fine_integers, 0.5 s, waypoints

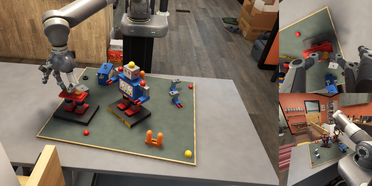R 714 -278 160, -1 -1 -100, -55 -84 2, 17, tips 0 -21 175, 30 107 170, 0 19 177, -30 107 170. Base. Camera 1499 43 752, -80 -1 -60, -4 100 5
71427,-27799,15994,29946,-8958,-73,1717,0,-2126,17466,3034,10722,16996,0,1920,17710,-3034,10675,16976,0,0,0

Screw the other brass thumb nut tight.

71401,-27732,15566,29335,-10732,-125,44,0,-443,16791,3034,9992,17380,0,-768,16476,-3034,9690,17583,2,-1,-3
